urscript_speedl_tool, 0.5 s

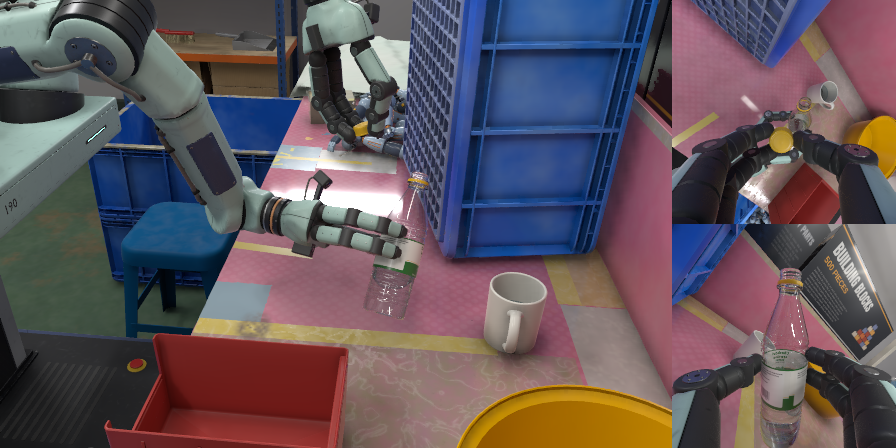R 89 474 765, 91 1 -41, -31 -64 -70, 50, tips 0 -37 176, 15 36 178, -15 36 177. L 42 319 841, 31 94 -16, 67 -33 -66, 19, tips 0 21 176, 15 -22 178, -15 -18 177. Camera 613, 0 50 87, 100 -1 0

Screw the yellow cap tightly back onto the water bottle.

speedl(in_tool([0.045, -0.065, -0.141, 0.23, 0.13, 0.55]), a=5) # right
rq_move(195) # right
set_thumb([0.000, 0.000, 0.000]) # right
set_index([0.000, 0.000, 0.000]) # right
set_middle([0.000, 0.000, 0.000]) # right
speedl(in_tool([0.000, 0.000, 0.000, 0.00, 0.00, 0.00]), a=5) # left
rq_move(248) # left
set_thumb([0.000, 0.000, 0.000]) # left
set_index([0.000, 0.000, 0.000]) # left
set_middle([0.000, 0.000, 0.000]) # left
